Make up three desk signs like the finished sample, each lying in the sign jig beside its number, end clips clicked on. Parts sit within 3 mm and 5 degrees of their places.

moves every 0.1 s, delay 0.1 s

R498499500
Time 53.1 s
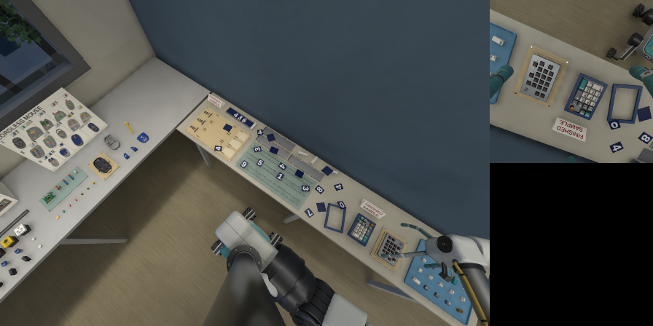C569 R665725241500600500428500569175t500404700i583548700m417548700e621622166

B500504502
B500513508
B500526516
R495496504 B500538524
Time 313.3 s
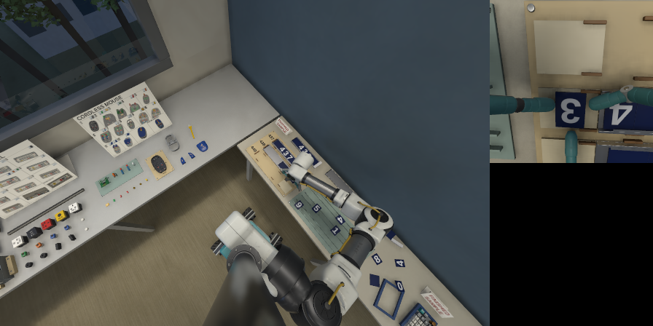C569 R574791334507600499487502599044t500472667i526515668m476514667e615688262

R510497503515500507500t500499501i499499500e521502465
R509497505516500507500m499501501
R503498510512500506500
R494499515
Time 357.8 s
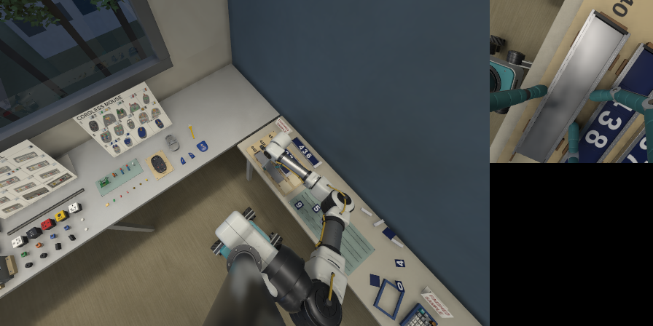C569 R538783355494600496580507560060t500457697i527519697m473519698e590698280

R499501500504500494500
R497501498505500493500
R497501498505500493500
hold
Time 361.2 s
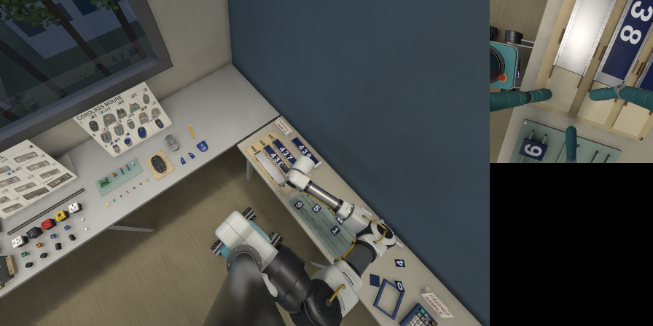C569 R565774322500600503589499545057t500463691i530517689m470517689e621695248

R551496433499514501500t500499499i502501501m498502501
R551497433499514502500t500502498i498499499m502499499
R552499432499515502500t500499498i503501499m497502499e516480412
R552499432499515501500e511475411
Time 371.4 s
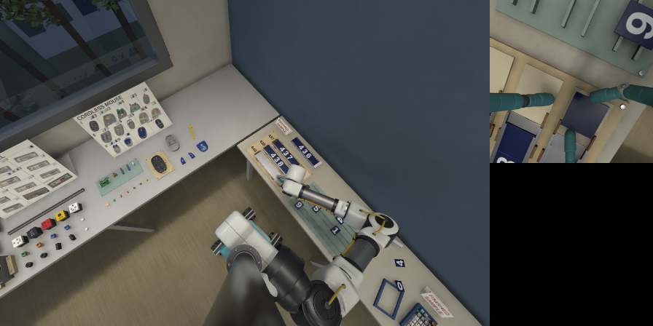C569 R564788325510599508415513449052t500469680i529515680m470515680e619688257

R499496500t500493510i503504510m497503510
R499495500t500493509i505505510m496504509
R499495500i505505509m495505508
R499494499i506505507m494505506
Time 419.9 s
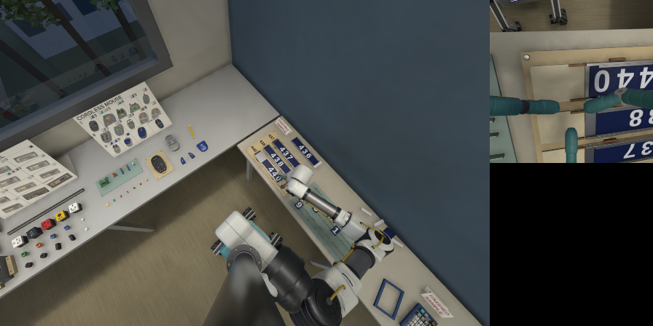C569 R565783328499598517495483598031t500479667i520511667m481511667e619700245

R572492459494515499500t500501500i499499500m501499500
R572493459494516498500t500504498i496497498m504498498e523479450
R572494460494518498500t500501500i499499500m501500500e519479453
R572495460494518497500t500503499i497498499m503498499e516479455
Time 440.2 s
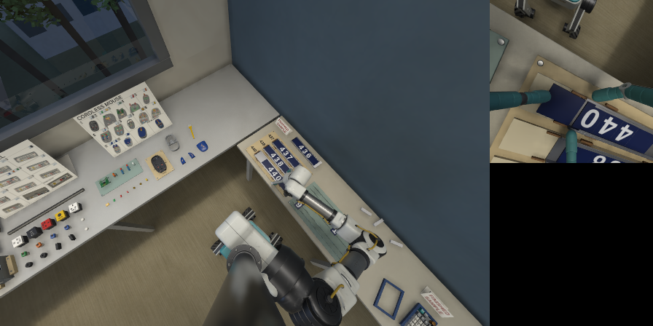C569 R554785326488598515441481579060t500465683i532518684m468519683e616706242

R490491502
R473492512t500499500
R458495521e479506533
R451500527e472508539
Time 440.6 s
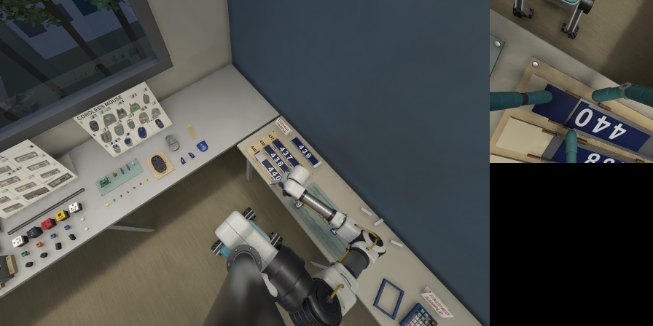C569 R550783328488598515441481579060t500465683i532518684m468518683e615706244

R458504526t500499500e473507534
R471507519e480506522
R485508510
R495506504
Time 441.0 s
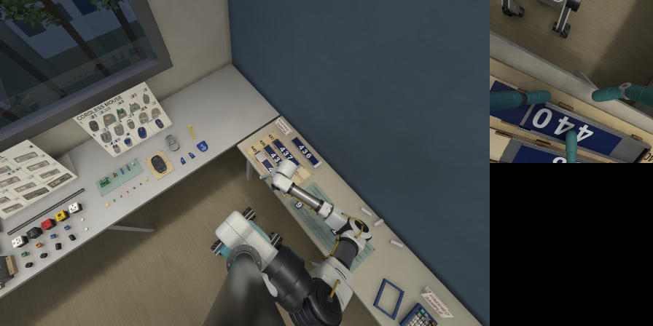C569 R538785335488598515441481579060t500464683i532518684m468519683e607709255

R500503502
R502501502501500500500
R502500502
hold
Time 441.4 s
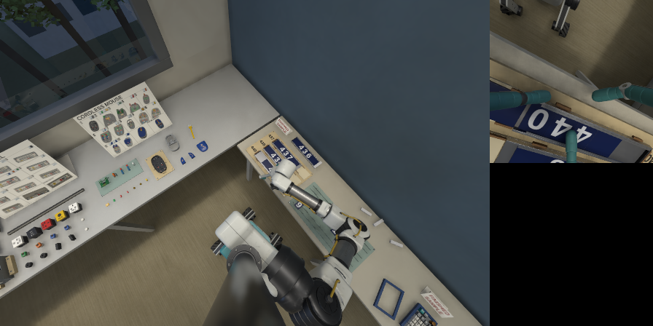C569 R538786336488598515441481579060t500464683i532518684m468518683e606710256

hold
R497499499
R497496497
R498492496
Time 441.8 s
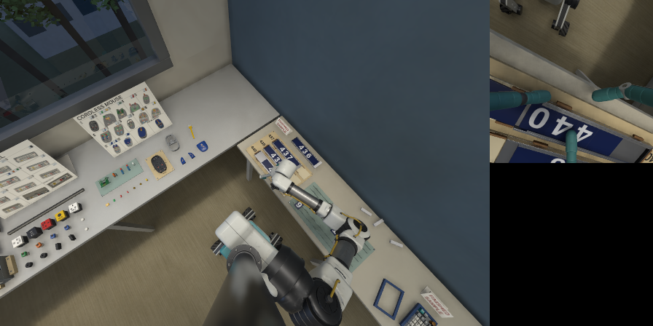C569 R538786336488598516441480579060t500464683i532518684m468518683e606710255

R509490490
R527490482
R543494476
R551498474
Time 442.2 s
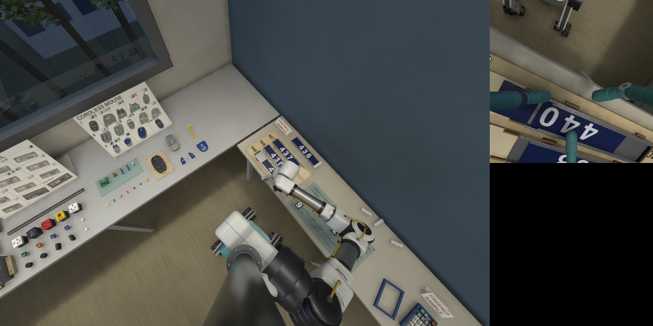C569 R543783332489598516441480579060t500464683i532518684m468519683e609709253

R543500479
R527501487
hold
hold
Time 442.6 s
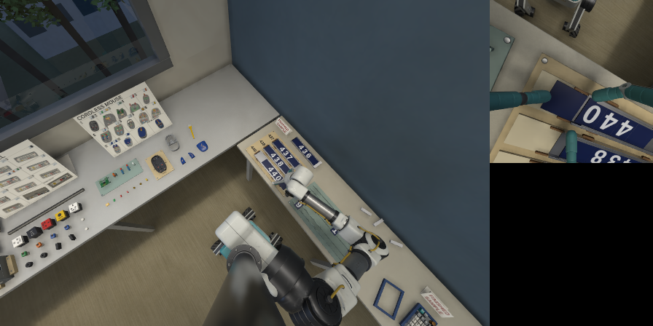C569 R555784327488598516441480578060t500464683i532518684m468518683e617706242

hold
R482498507499500499500
R465497514
R450499523e473508540
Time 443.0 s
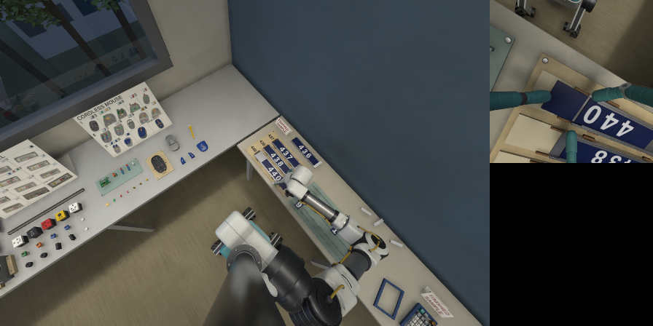C569 R552783328488598515441481579060t500464683i532518684m468518683e615706245

R447502527
R459505523
R475507515
R490507507
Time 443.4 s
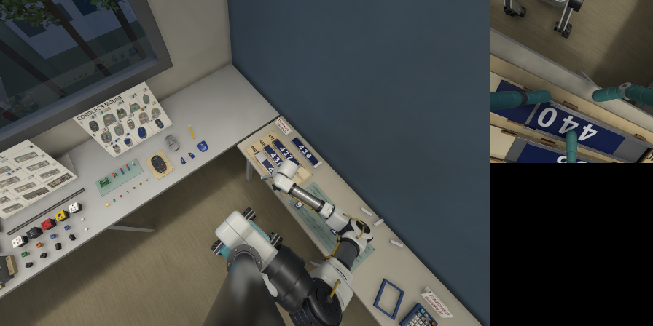C569 R539784335489598515441482579060t500464683i532518684m468518683e608708254

R498505503
R501503503
R503501503
hold
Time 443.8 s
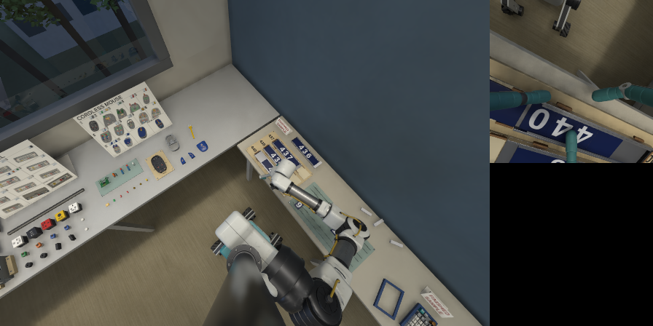C569 R538786336489598515441481579060t500464683i532518684m468518683e606709256

hold
hold
R498499499
R496497498
R497494496
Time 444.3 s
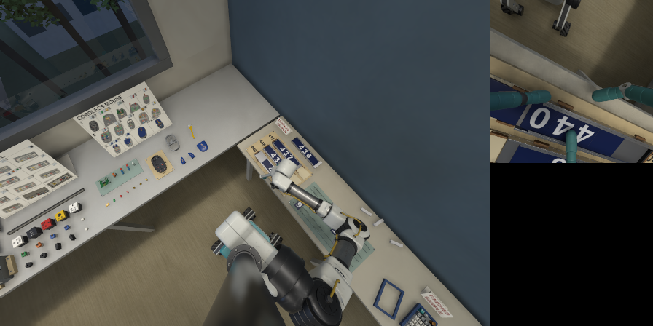C569 R539786336489598515441481579060t500464683i532518684m468518683e606709256

R501490494
R518489486
R535491479
R548496474
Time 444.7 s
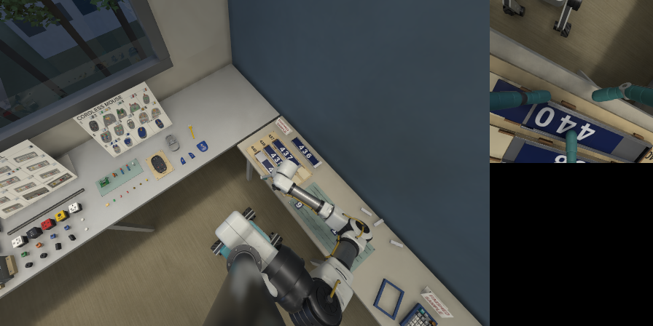C569 R541784334489598515441481579060t500464683i532518684m468518683e608709254

R549500474
R536503482
R520504490
R508505496
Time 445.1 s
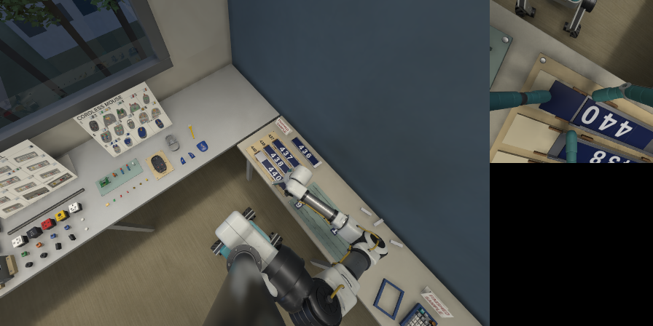C569 R555784327489598515441481579060t500464683i532518684m468518683e616706243

R501505500
R497503505
R493501509
R493500509
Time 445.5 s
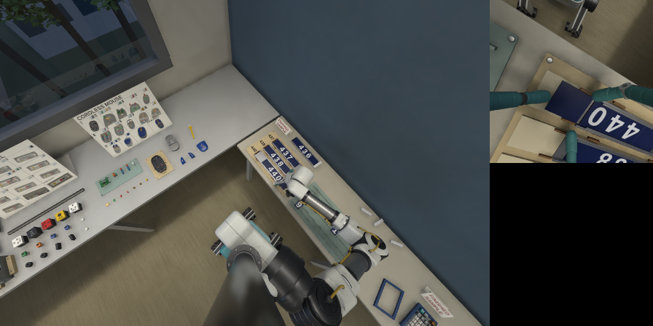C569 R556785327489598515441481579060t500464683i532518684m468518683e617706241

hold
hold
hold
hold
R492499507e498498508
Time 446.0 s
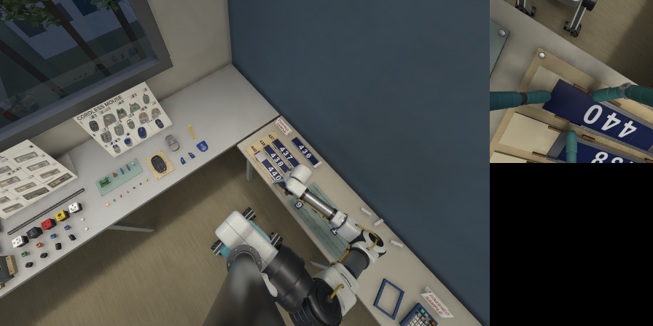C569 R555785329489598515441481579060t500464683i532518684m468518683e616706244

R486499514
R482499521
R480499523
R481499524
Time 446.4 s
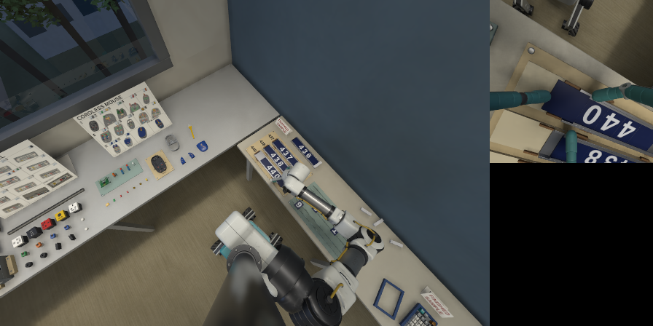C569 R552785332489598515441481579061t500463683i532518684m468518683e614706248

R482499523
R485499519
R489499513
hold
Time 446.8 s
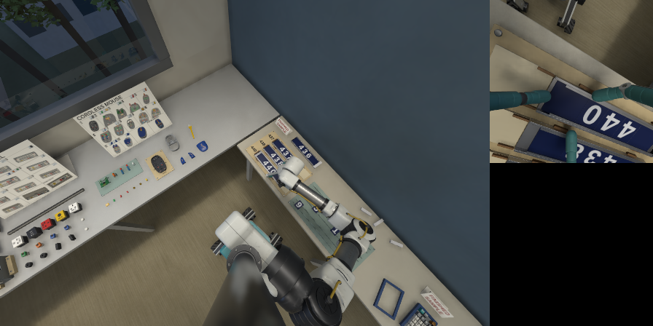C569 R547785339489598515441482579061t500463683i532518684m468518683e609707255

hold
hold
hold
R499497499
R500495498
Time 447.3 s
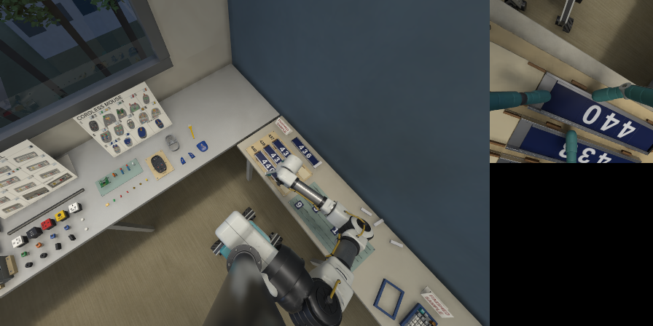C569 R546785341489598515441481579061t500463683i532518684m468518683e608707256

R500490499
R499486499499500499500
R498480502492500494500
R496476503485500489500
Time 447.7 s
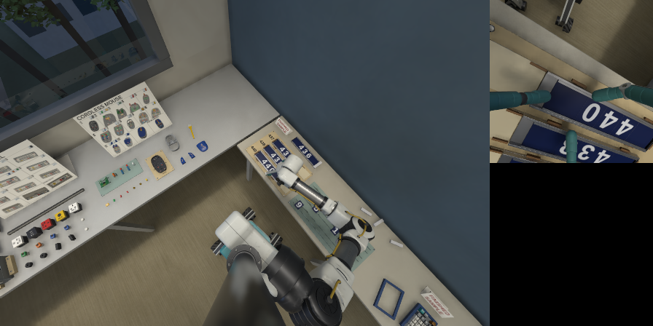C569 R546783340489598515441481579061t500463683i532518684m468518683e608706256

R496479504485500489500
hold
hold
hold
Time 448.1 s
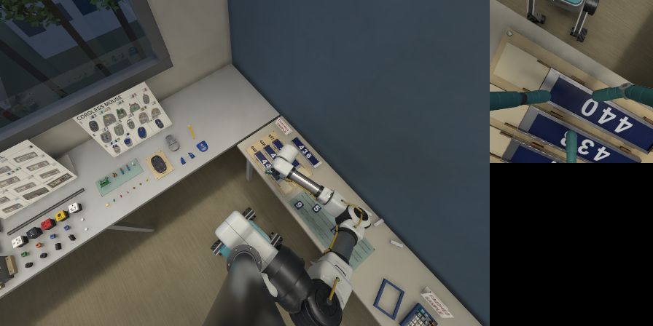C569 R546777340499600501440498580061t500463683i532518684m468518683e604700267

hold
R499499500
Rt500497502i502501502m498501502
Rt500483510i514508510m486508510
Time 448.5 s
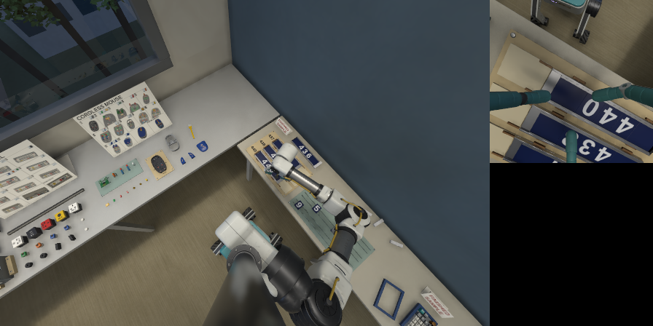C569 R546777340500600500440499580061t500463683i532518684m468518683e603700268

Rt500463516i525514515m468518516
Rt500452512i536521512m458524512
Rt500469505i530518505m473515505
Rt500482499i523513500m483510499
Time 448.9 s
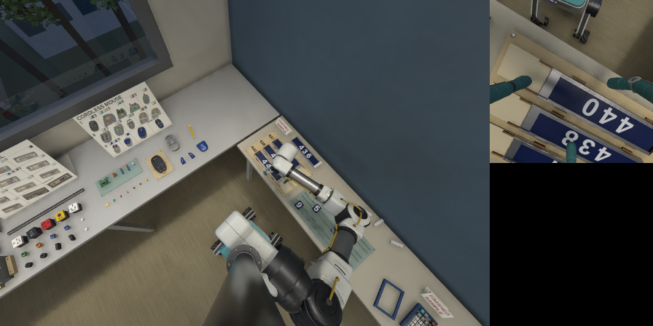C569 R546777340500600500440499580138t500422700i561535699m433539700e603700268

Ri511506499m493504499
hold
hold
R505497497500501500500t500506500i495497500m506497500
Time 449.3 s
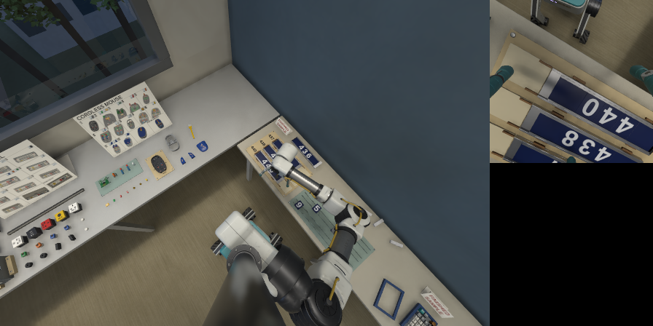C569 R546777340500600500440499580175t500404699i583548699m416548699e603700268

R512495494500502500500t500512500i490494500m511494500
R520493491500504500500t500512500i490494500m511494500
R526493488500505499500t500512500i490494500m511494500e519493483
R529494487500506499500t500512500i490494500m511494500e521493481
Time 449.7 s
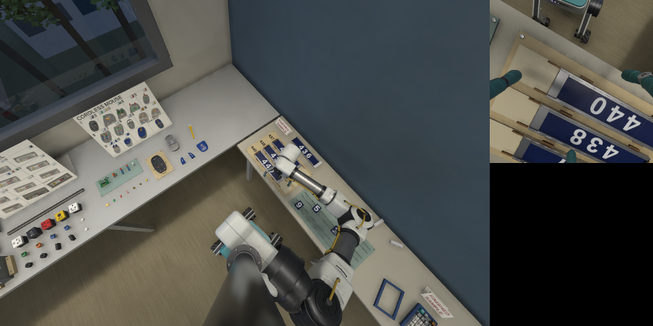C569 R551775338500600501442499582152t500418699i572542700m429541699e606700266

R530495486500507499500t500512500i490494500m511494500
R530495486500507499500t500512500i490494500m511494500
R531495486500508499500t500512500i490494500m511493500
R531496486501508499500t500512500i490494500m511493500
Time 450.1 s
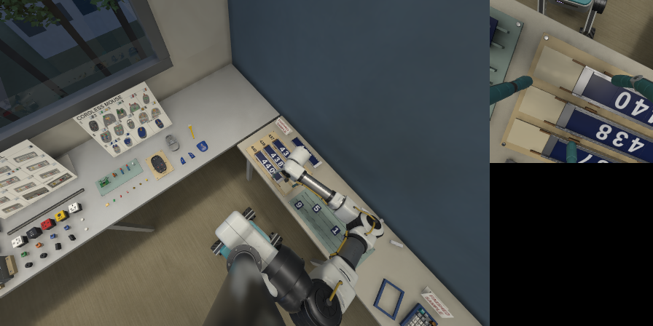C569 R561774334501600501448500586119t500435699i559534699m444533699e612698259

R531497486501508499500t500512500i489494500m511494500
R531497485501509499500t500512500i489494500m511494500
R531497486500509499500t500512500i489494500m511494500
R531498486500510499500t500512500i490494500m510494500
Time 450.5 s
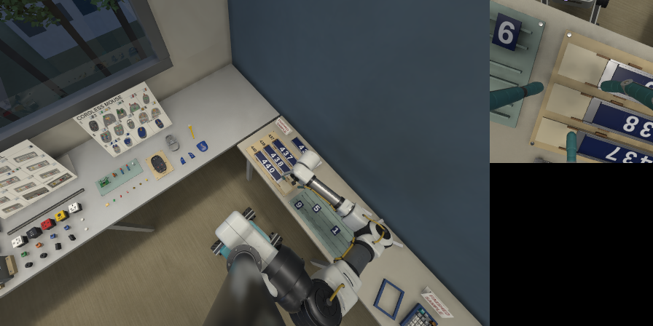C569 R571773329501600502457499590086t500451699i544526699m458524699e618697251

R531498486501510499500t500512500i490494500m510494500
R530498486501510499500t500512500i490494500m510494500
R530498485501510499500t500512500i490494500m510494500
R531498485501511499500t500505500i490494500m504498500
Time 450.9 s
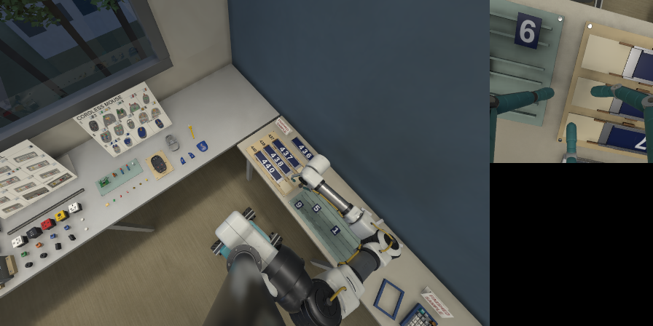C569 R581772325502600503467498594055t500468700i531518700m471517699e622696244

R531499485501511499500t500505500i496498500m504498500e512494475
R531499486501511499500i496498500m503498500
R531499486501511499500t500508498i490495497m510494497
R531499486501512499500t500501500i498499500m501499500
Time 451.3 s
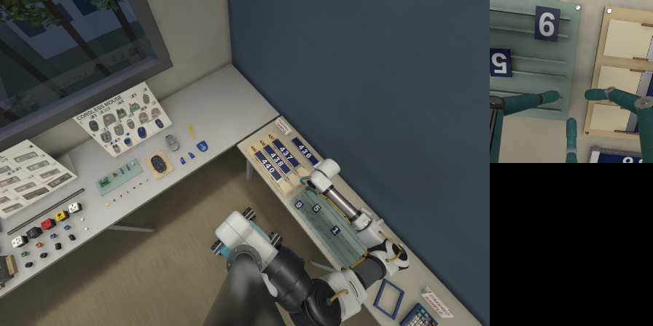C569 R592772321504600503479498598039t500475699i523513699m477513699e626695236

R531499486501512499500t500498501m499501501
R530499486501512499500t500497501
R530499485501512499500
R531500485501512499500
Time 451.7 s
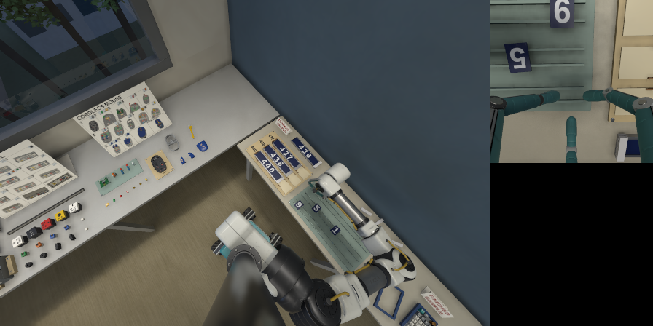C569 R602772316505600504492496600038t500475700i522513699m478513699e628694228

R531500486502512499500
R531500486502512499500
R531500486502512499500
R531500486502512499500
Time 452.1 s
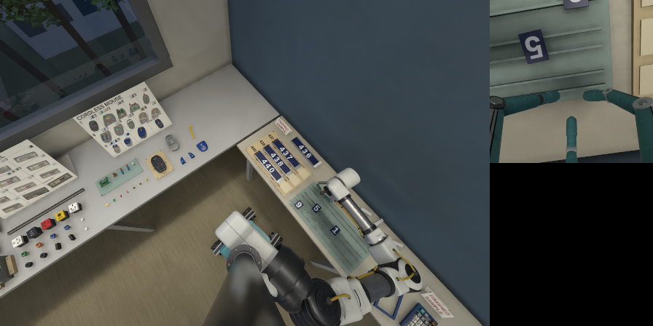C569 R612773312506600505505495600038t500475699i522513699m478513699e630693221

R531501485501512499500e504493479
R530501486501511499500
R530501486502511499500
R531501486502511499500
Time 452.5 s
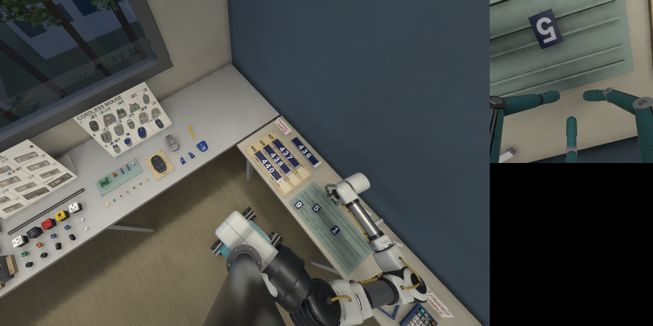C569 R624774307508600506520493598038t500475699i522513699m478513699e631691213

R531501485502511499500
R531501486502511500500
R530502486502511500500
R531502486502511500500
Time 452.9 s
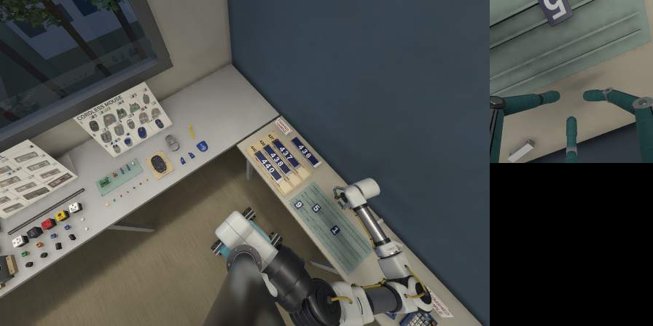C569 R633774303509599507530491595038t500475699i522513699m478513699e631690208

R531502486502510499500
R531502485501510499500
R531503485501509499500
R530503486501509499500
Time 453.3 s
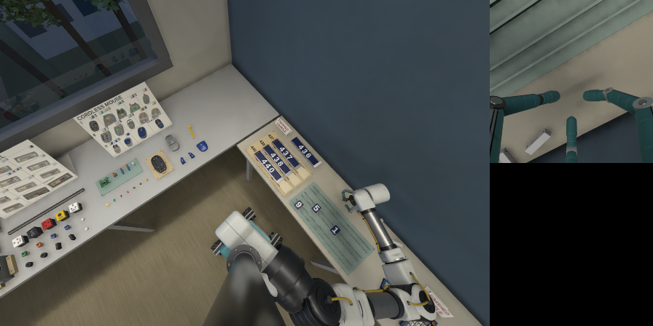C569 R643776299510599508541489591038t500475699i522513699m478513699e631689203

R531503486502509499500e501494488
R530503486502509500500
R530503486502508500500
R530504486501507500500
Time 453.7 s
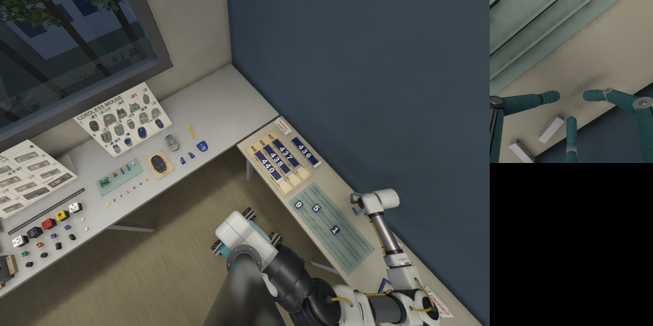C569 R654777294511599508550487586038t500475699i522513699m478513699e632688200

R530505485501507499500
R530506486501506499500
R529506486501506499500
R525506488501505500500
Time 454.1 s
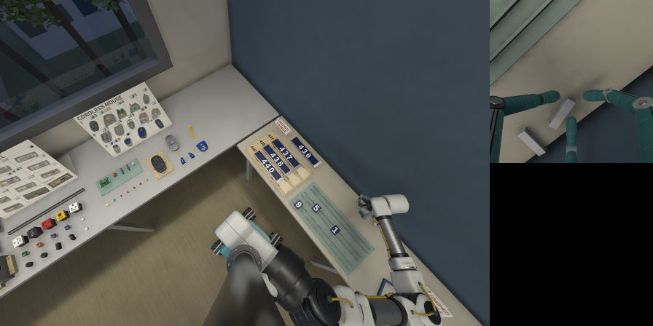C569 R664779290512599509556486582038t500475699i522513699m478513699e631687197

R519505491501504500500
R511503495
hold
R501499499
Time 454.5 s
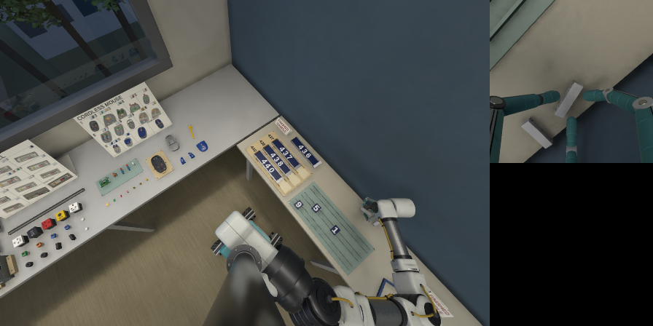C569 R670781287512599509559486579038t500475699i522513699m478513699e631687196

hold
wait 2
R499504500500500499500
R500510501
R500513501
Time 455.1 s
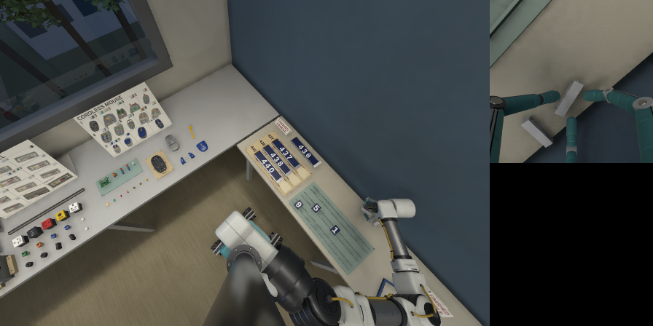C569 R670782287512599509559485579038t500475699i522513699m478513699e631687196

R500511501500500499500
R499506501
hold
hold
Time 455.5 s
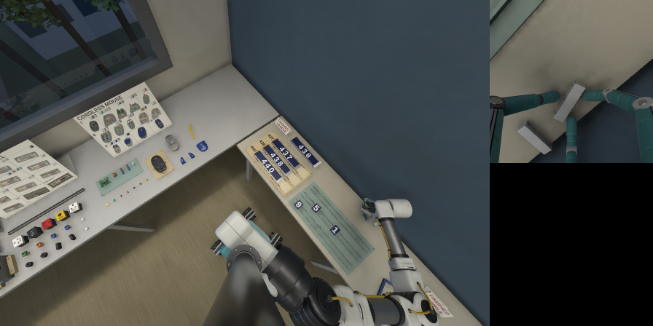C569 R671785287513599509559485579038t500475699i522513699m478513699e631689197

Rt500502500i498499500m502498500
Rt500504500i496497500m504497500
Rt500504500m504497500
R499500500t500504500i496498500m504498500
Rt500504500i496498500m503498500
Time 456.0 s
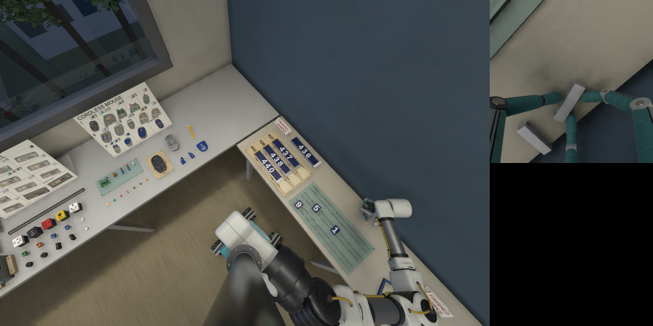C569 R671786288513599509559485579029t500479699i518510699m482510699e631689198

Rt500501500i498499499m502499499
Rt500507498i490494496m511494496
Rt500515495i481489492m520489492
Rt500520493i477486490m523486490
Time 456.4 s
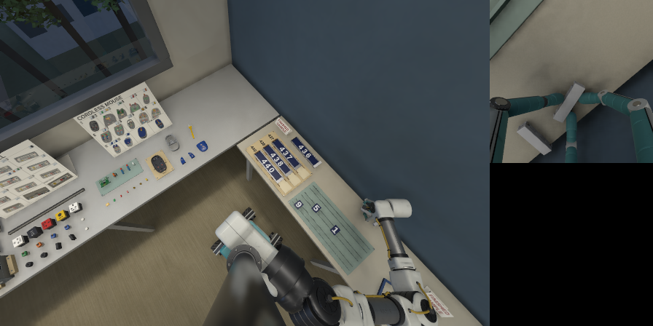C569 R671786287513599509559485579020t500482699i514508698m487508698e631689198

R499497500t500520493i487488494m512487494
R498493500t500517495i493488497m506487497
R498486499t500515495i496489498m503488498
R497480499t500513496i499490498m501489498
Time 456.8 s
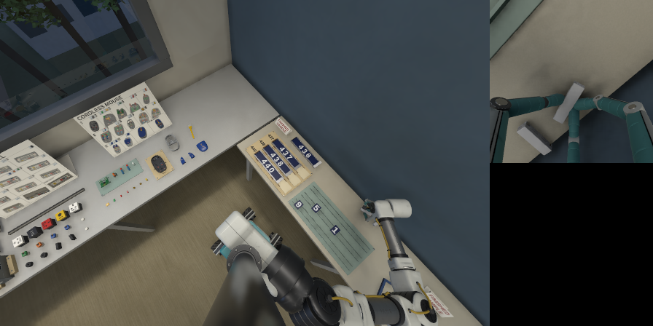C569 R671786287513599509559485579009t500483698i505507696m496507696e630689197

R498482499t500511497i503492500m497491499
Rt500508498i506495501m495494501
Rt500507498i507497501m494496501
Rt500505499i502499500m498499500
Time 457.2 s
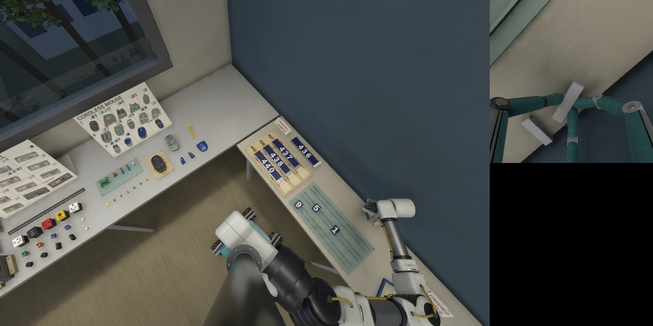C569 R671781287513599509559485579011t500482699i507506697m494506697e631687196

R498498500t500503499i501500500m498500500
Rt500505499i496498499m503497499
R491496505500499500500t500507499i494495498m506495498
R479492514499495500500t500508498i493494497m507495497e502498508
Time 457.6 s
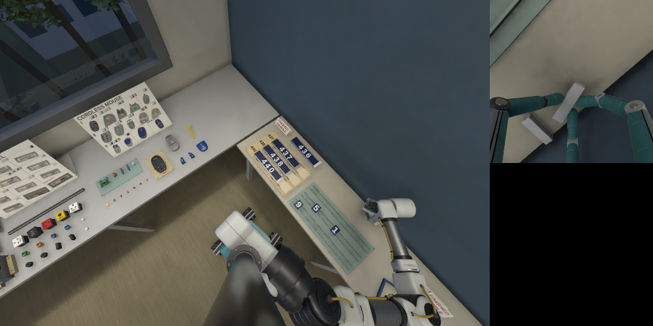C569 R671780287513599509559485579015t500482699i509508698m492507698e631687196

R463489527498490500500t500507498i497497499m503497498e502500514
R448488538497484499500t500505498i501499500m499498500e502503524
R438489545496479500500t500504499i504499501m496498501e501506532
R433490548495474500500t500502499i505499501m496499501e500507539
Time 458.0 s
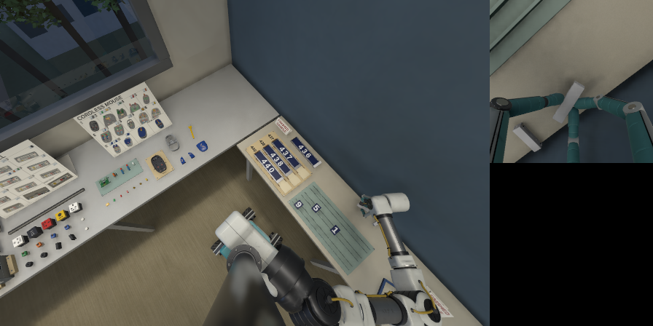C569 R661778294512599509552486584012t500482699i507508697m494507697e631687200

R432492549495471500500t500502500m496499501e499505544
R431494548495469500500t500501500i503500501m497500501e497505547
R432495549495467500500t500504499i496497499m503497499
R431496549495466501500i495497498m505497498
